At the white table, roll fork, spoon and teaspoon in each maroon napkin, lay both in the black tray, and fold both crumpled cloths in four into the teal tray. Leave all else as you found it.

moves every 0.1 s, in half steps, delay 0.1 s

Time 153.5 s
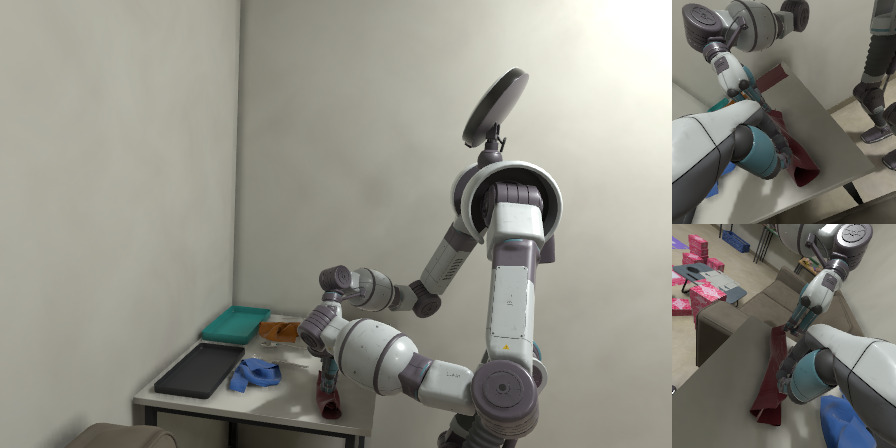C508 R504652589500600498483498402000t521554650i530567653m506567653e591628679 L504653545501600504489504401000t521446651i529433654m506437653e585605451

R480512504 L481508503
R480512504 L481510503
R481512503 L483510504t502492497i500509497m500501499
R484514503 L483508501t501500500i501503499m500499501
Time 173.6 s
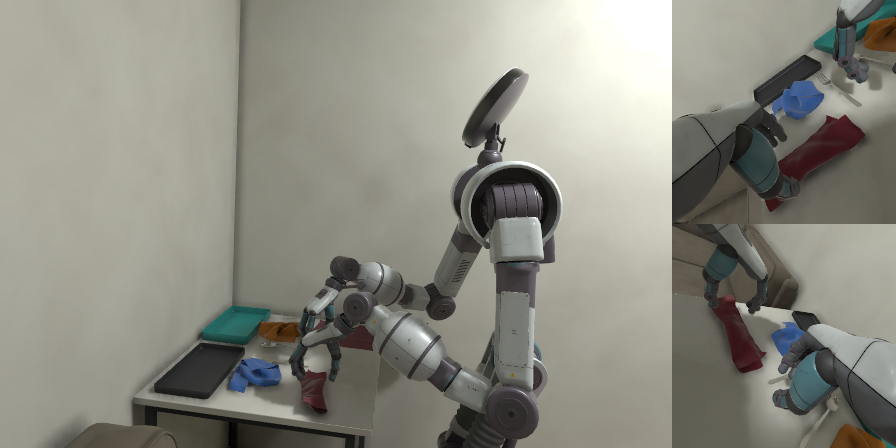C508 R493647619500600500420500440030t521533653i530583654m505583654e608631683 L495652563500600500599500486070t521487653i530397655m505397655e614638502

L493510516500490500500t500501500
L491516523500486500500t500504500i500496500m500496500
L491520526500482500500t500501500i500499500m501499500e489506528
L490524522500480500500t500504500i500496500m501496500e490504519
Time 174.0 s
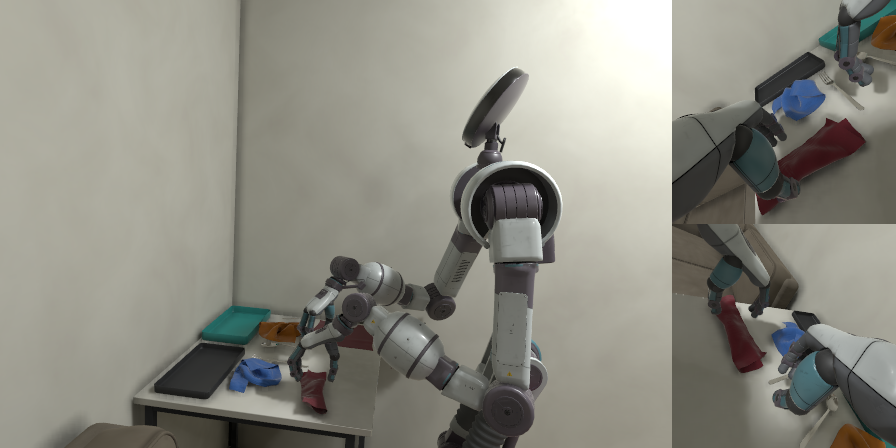C508 R493647619500600500420500440030t521533653i530583654m505583654e608631683 L494655567500600500600500495076t521490653i530394655m505394655e613639509

L493526514500482500500t500502500i500499500m500499500e491502508
L498528507500488500500t500504500i500496500m500497500e500500503
L501530502m500498500
L500530500500498500500
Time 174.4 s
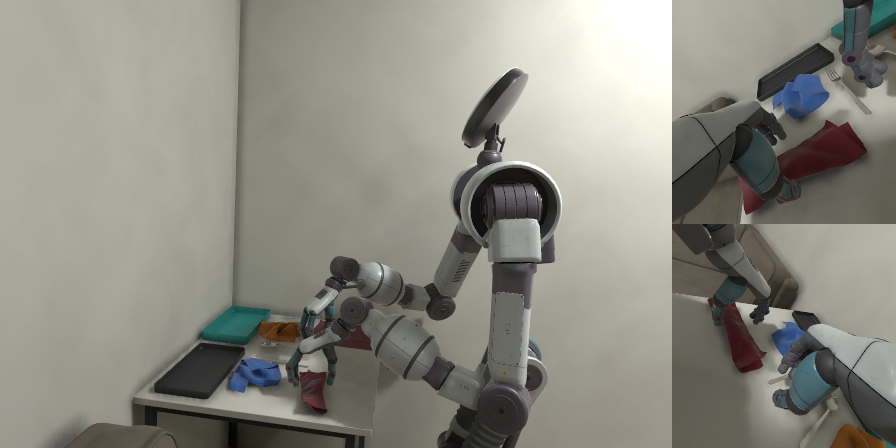C508 R493647619500600500420500440030t521533653i530583654m505583654e608631683 L493661569500600500600500505082t521493653i530391655m506391655e612640510

L500528500
L500524500
L500516500
L500510500
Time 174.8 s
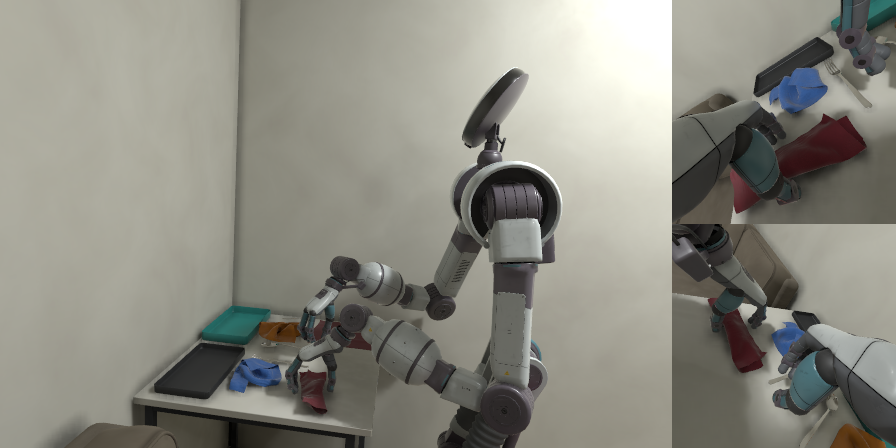C508 R493647619500600500420500440030t521533653i530583654m505583654e608631683 L493666569500600500600500505083t521494653i530390655m506390655e614640510

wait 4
Lt500496500i499502500m500501500
Lt500499500i500501500
Lt500499500i500501500
Lt500496500i500503500m500502500
Lt500501500i499500500m500500499
Lt500496500i500502500m500501500
Lt500499500m500501500
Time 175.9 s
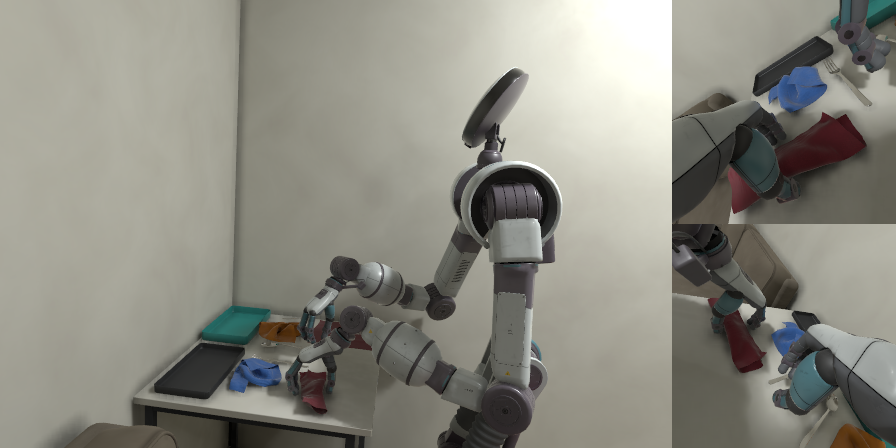C508 R493647619500600500420500440030t521533653i530583654m505583654e608631683 L493667569500600500600500505077t521490653i530393655m506393654e614640510

Lt500500499i501500500m500501500
Lt500497500i500503500m500502500
Lt500499500i500501500
Lt500498500m500501500
Lt500495500i500503500m500502500
Lt500498500m500503500
Li500501500m500501500
Lt500495500i500503500m500502500
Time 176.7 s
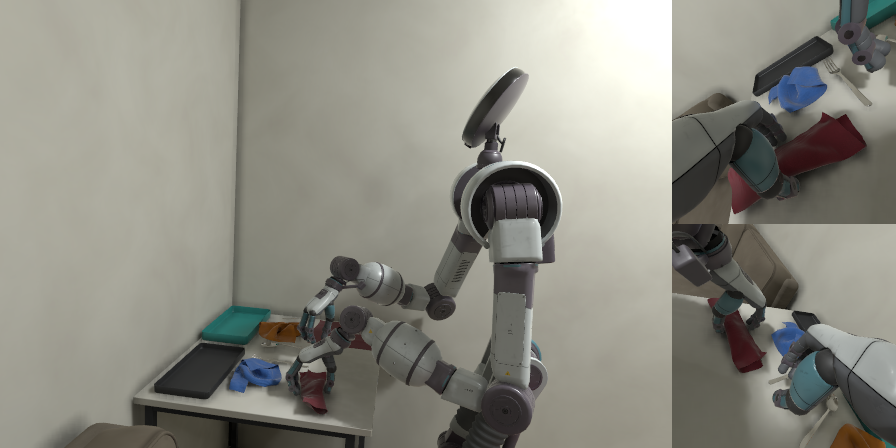C508 R493647619500600500420500440030t521533653i530583654m505583654e608631683 L493667569500600500600500505069t522485653i530397655m506396654e614640510

Lt500498500m500503500
Lt499500500i500501500m500501500
Lt500497500i500503500m500502500
Lt500501500i500501500
Lt500497500i500504500m500505500
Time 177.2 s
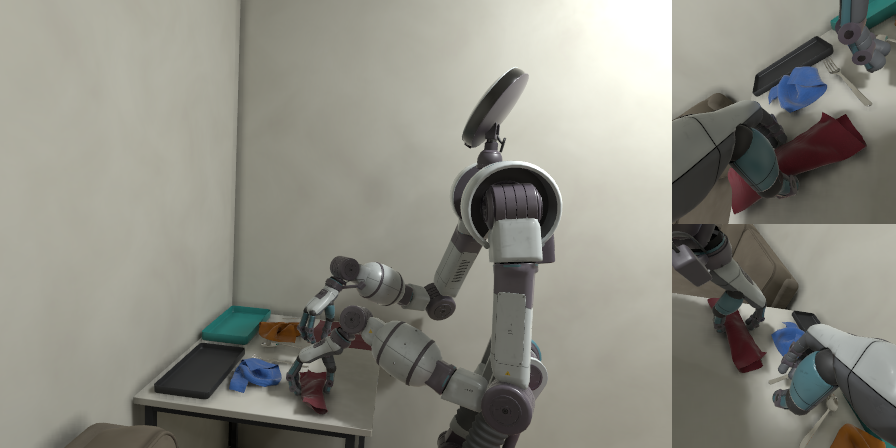C508 R493647619500600500420500440030t521533653i530583654m505583654e608631683 L493667569500600500600500505063t522482653i530400655m506398655e614640510

Lt500501500i500501500m500501500
Lt500496500i500503500m500501500
Lt500499500i500501500m500501500
hold
Lt500496500i500504500m500503500
Lt500498500i500503500
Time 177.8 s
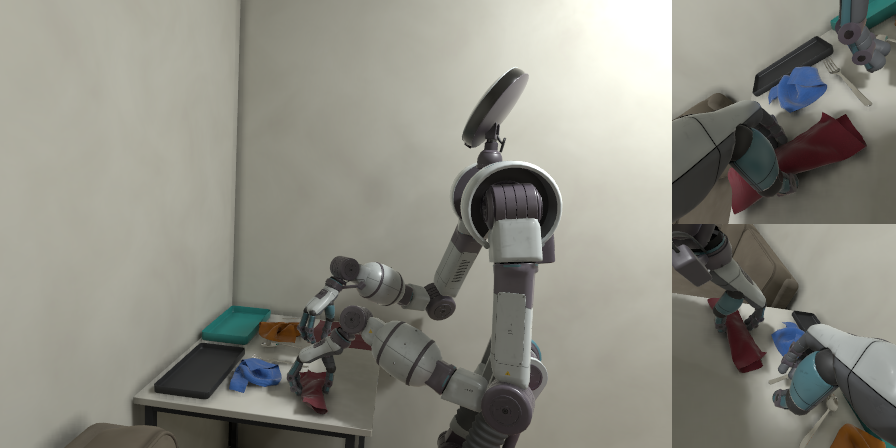C508 R493647619500600500420500440030t521533653i530583654m505583654e608631683 L493667569500600500600500505058t522480653i530403655m506402655e614640510

Lt500499500i500501500m500501500
Lt500496500i500503500m500502500
Lt500493499i500505499m500503499
Lt500491499i500506499m500504499
Lt500492499i500506499m500504499
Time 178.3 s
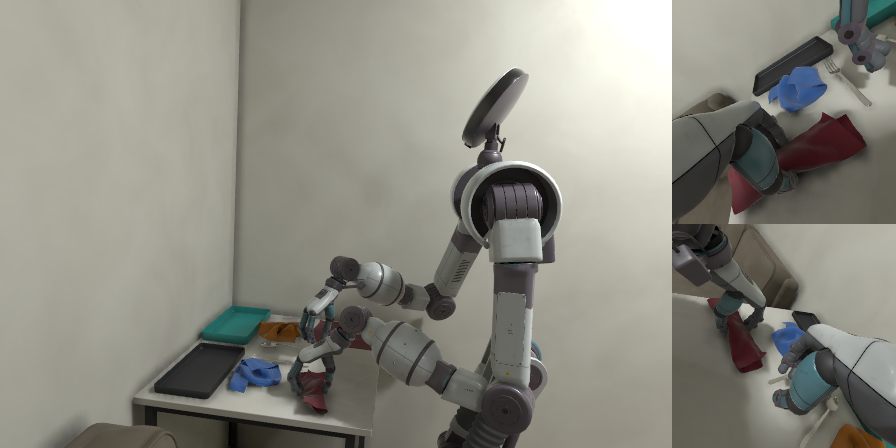C508 R493647619500600500420500440030t521533653i530583654m505583654e608631683 L493667569500600500600500505045t522473653i530409654m506405654e614640510

Lt500494499m500504500
Lt500495499i500504500m500504500
Li500503500m500504500
Lt500496500i500503500
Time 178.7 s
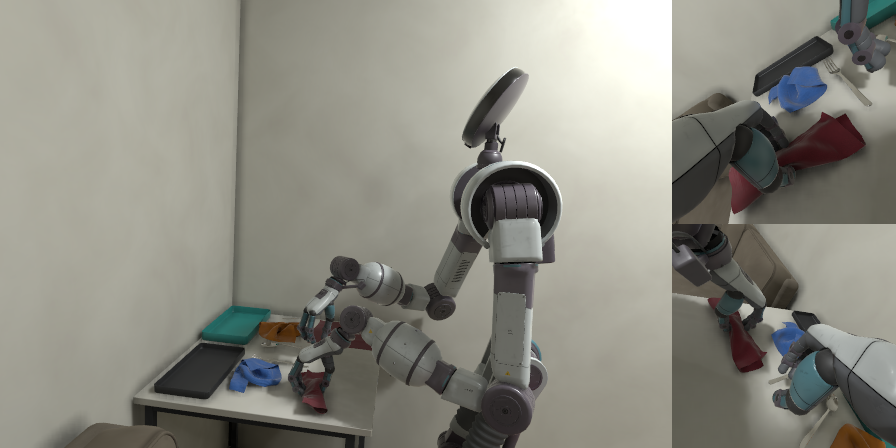C508 R493647619500600500420500440030t521533653i530583654m505583654e608631683 L493667569500600500600500505035t522467652i530414654m506410654e614640510

Li500503500m500503500
Lt500496500i500503500
Lt500496500i500503500m500503500
Li500503500m500503500
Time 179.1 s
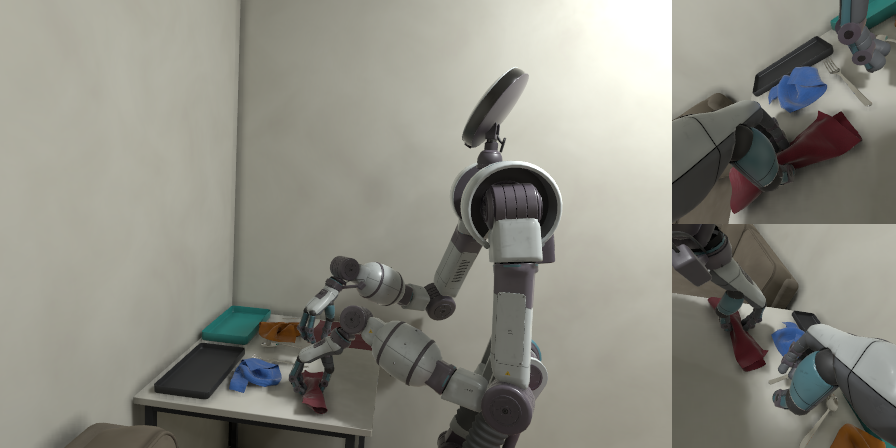C508 R493647619500600500420500440030t521533653i530583654m505583654e608631683 L493667569500600500600500505029t522464652i530417654m506413654e614640510

Lt500496500i500503500m500504500
Lt500496499i500503499
Lt500496499i500503499m500503500
Lt500496499i500503499m500503499
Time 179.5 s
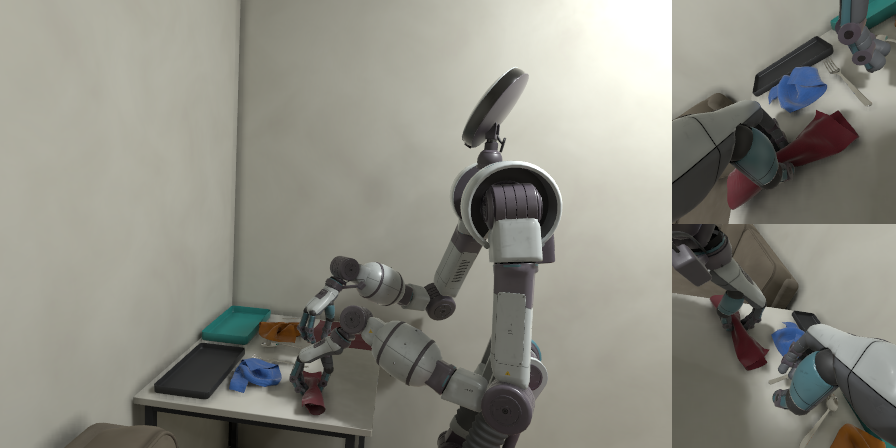C508 R493647619500600500420500440030t521533653i530583654m505583654e608631683 L493667569500600500600500505022t522461652i530420653m506416654e614640510

Lm500503500
Li500502500
Li500502500
Lt500498500i500502500m500502500
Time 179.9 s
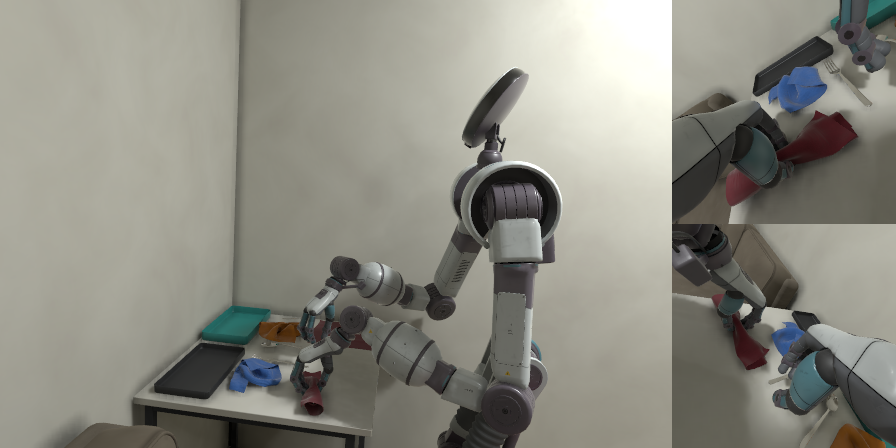C508 R493647619500600500420500440030t521533653i530583654m505583654e608631683 L493667569500600500600500505018t522458651i530422653m506418654e614640510

Li500502500
Lt500497500i500502500m500502500
Li500503500
Lt500497499m499503499
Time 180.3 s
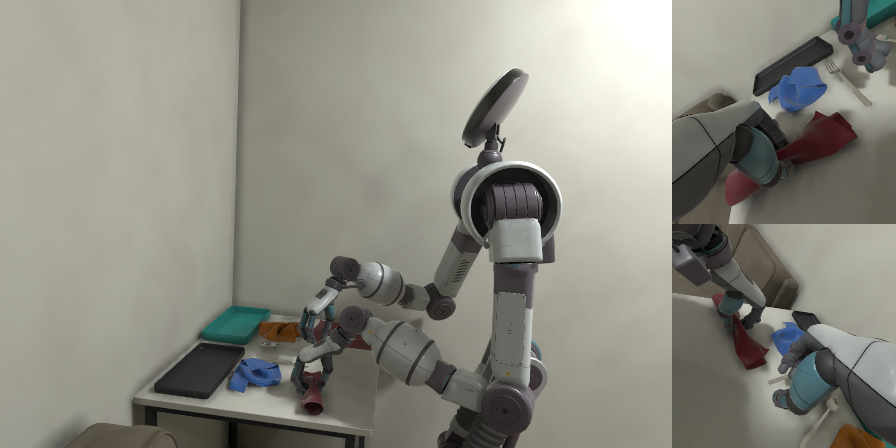C508 R493647619500600500420500440030t521533653i530583654m505583654e608631683 L493667569500600500600500505016t522458652i530423653m506420654e614640510

Lt500496499i500503499
Li500503499m500503499
hold
hold
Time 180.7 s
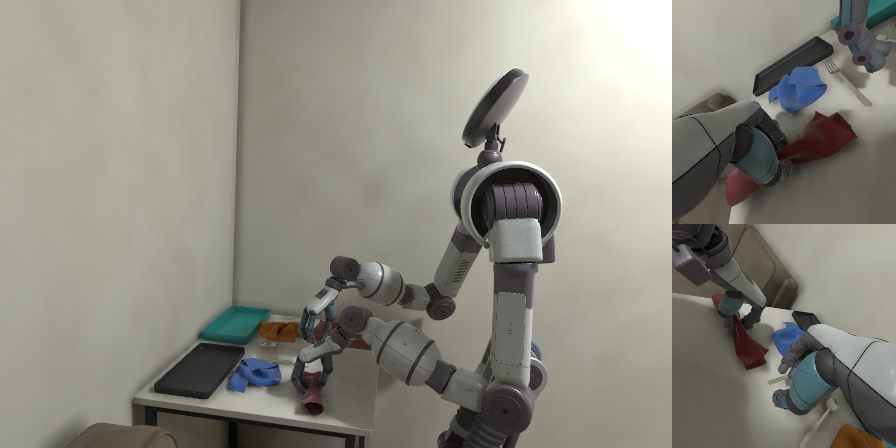C508 R493647619500600500420500440030t521533653i530583654m505583654e608631683 L493667569500600500600500505015t522457652i530424653m506421654e614640510

hold
hold
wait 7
L500494500
L500486500
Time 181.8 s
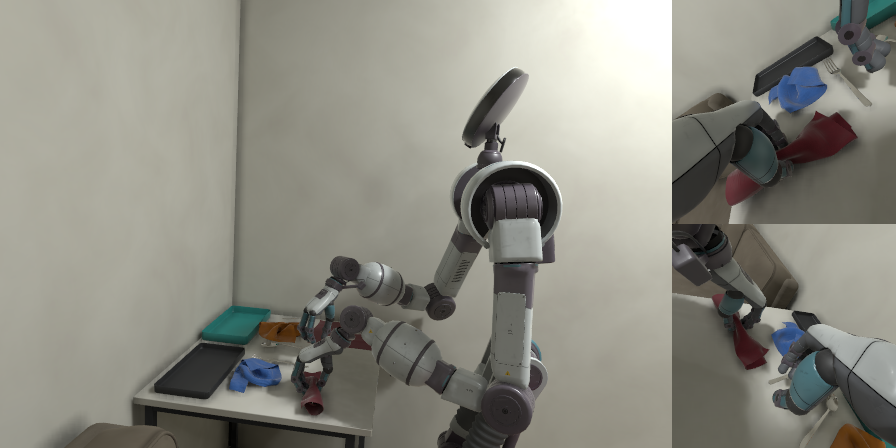C508 R493647619500600500420500440030t521533653i530583654m505583654e608631683 L493666569500600500600500505014t522457652i530424653m506421654e614640510

L499482498i500503500
L499482498
L497478500t500498500m500501500
L498474501i500502500
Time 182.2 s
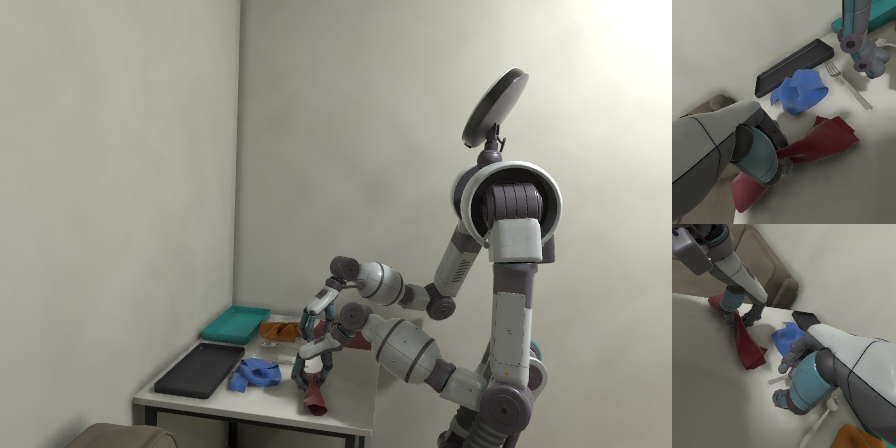C508 R493647619500600500420500440030t521533653i530583654m505583654e608631683 L493663569500600500600500505009t522454651i530427653m506423653e613640510

L498472501t500498500m500502500
L498472501t500498500
L497470500i500502500m500502500
L497474500t500498499m500502500
